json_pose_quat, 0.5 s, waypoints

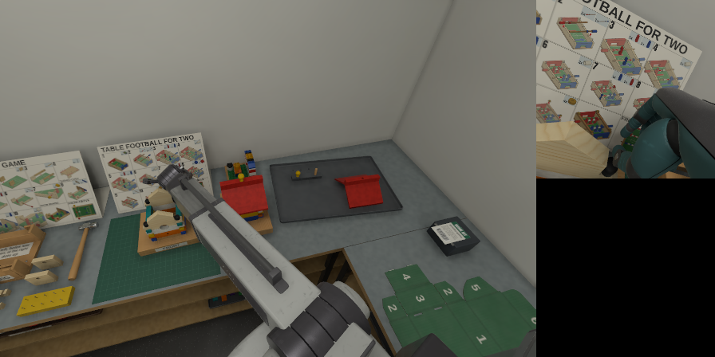R 773 33 156, 16 15 -98, 82 -56 5, 0, tips 16 38 120, 16 68 123, 6 36 87, -9 32 78, -18 32 70. Base. Head -36 46. Camera 20 124 912, 56 -40 -72, -58 -81 0
{"arm": {"position": [0.773, 0.033, 0.156], "rotation": [0.030, -0.878, -0.466, -0.106], "gripper": 0.000, "thumb": [0.016, 0.038, 0.120], "index": [0.016, 0.068, 0.123], "middle": [0.006, 0.036, 0.087], "ring": [-0.009, 0.032, 0.078], "little": [-0.018, 0.032, 0.070]}, "base": [0.000, 0.000, 0.000], "head": [-0.622, 0.808]}

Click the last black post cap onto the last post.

{"arm": {"position": [0.760, 0.043, 0.169], "rotation": [0.028, -0.878, -0.466, -0.106], "gripper": 0.030, "thumb": [0.011, 0.007, 0.124], "little": [-0.018, 0.033, 0.071]}, "base": [0.000, 0.000, 0.001], "head": [-0.620, 0.809]}
